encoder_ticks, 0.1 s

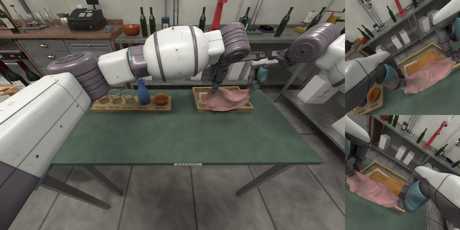R joints 107 70 -69 108 68 -68 39, 754 -382 996, -1 5 -100, 100 3 -1, 0, tips 22 35 152, 27 54 152, 9 56 78. L joints 117 10 -81 95 51 -93 83, 745 -201 995, -2 -4 -100, -100 -2 2, 0, tips 21 -50 154, 25 -68 156, 9 -56 79. Torso joints 383. Base. Head 0 46. Camera 233 0 1334, 70 0 -72, 0 -100 0
3269,2849,1262,3281,2826,1273,2489,0,22,35,152,27,54,152,9,56,78,3377,2159,1126,3133,2625,989,2996,0,21,-50,154,25,-68,156,9,-56,79,383,0,0,2048,2049,2570

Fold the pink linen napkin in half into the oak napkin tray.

3256,2822,1258,3224,2813,1301,2460,0,22,45,150,28,49,149,9,56,78,3365,2139,1117,3071,2599,1029,2970,0,23,-67,149,28,-51,150,9,-56,79,382,0,0,2048,2048,2570
